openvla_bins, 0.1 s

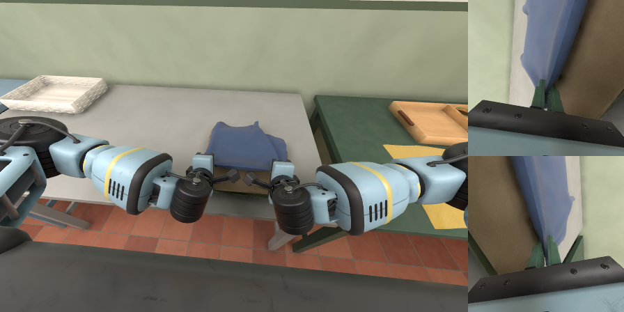R 126 39 501, 6 -30 95, 5 -95 -31, 8. L -74 19 514, 7 -32 94, -4 95 32, 7. Base. Head 5 52. Camera 477, 0 -62 -79

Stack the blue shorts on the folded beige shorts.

127 134 125 130 128 128 10 126 134 125 128 129 128 10 128 128 128 128 128
